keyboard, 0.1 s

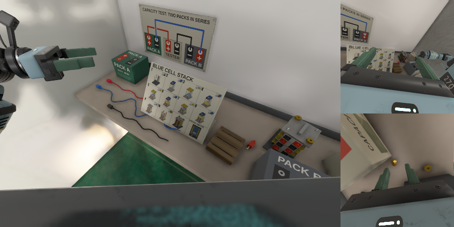R 607 550 103, 21 98 -7, -60 7 -80, 42. L -208 180 352, 93 7 35, 36 -23 -90, 110. Base. Camera 635, 0 76 66, 100 0 0

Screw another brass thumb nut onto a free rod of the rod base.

R> d2 f6 w2 k1 q4
